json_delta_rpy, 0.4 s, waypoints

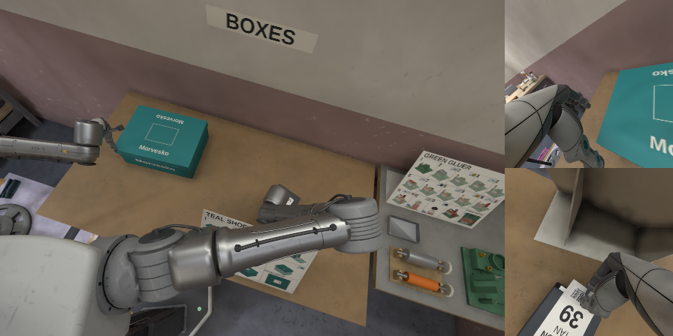R 300 -576 83, 45 -37 -81, -62 53 -59, 0, tips 16 38 134, 19 55 134, 7 47 72, -11 43 64. L 614 102 206, 6 0 -100, -87 -49 -5, 92, tips 10 3 134, 25 -105 136, 7 -104 136, -11 -105 132. Base. Camera 28 -375 1062, 44 -11 -89, -7 -99 9

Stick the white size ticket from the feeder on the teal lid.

{"right": {"position": {"x": -12.5, "y": 9.5, "z": 19.0}, "rotation": {"roll": 0.3, "pitch": 0.4, "yaw": 0.0}, "thumb": {"thumb_x": 1.1, "thumb_y": 11.2, "thumb_z": -3.7}, "index": {"index_x": 0.6, "index_y": -3.9, "index_z": -1.6}, "middle": {"middle_x": 0.0, "middle_y": 0.5, "middle_z": -3.9}, "ring": {"ring_x": 0.0, "ring_y": 1.5, "ring_z": -3.0}}, "left": {"position": {"x": -0.5, "y": 0.1, "z": 0.4}, "thumb": {"thumb_x": 0.4, "thumb_y": 0.5, "thumb_z": 0.0}, "index": {"index_x": 0.0, "index_y": 0.2, "index_z": 0.0}, "middle": {"middle_x": 0.0, "middle_y": -0.1, "middle_z": 0.0}, "ring": {"ring_x": 0.0, "ring_y": -0.2, "ring_z": 0.0}}}
